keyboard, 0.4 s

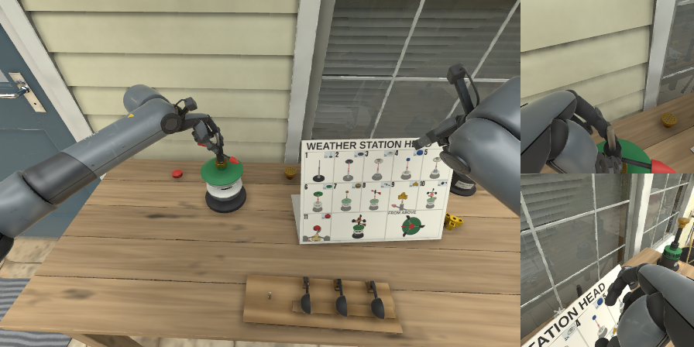R 367 321 435, -30 82 48, 91 9 41, 25, tips 17 18 108, 26 74 109, 6 44 75, -13 40 67. L -125 422 553, 47 87 -12, -10 -8 -99, 5, tips 17 -32 123, 25 -62 124, 6 -45 64, -14 -43 57. Base. Head 5 44. Camera 1403, 0 69 72, 100 0 0

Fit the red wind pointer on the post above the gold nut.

R> z39 thumb 0 -28 14 index 2 27 15 L> x5
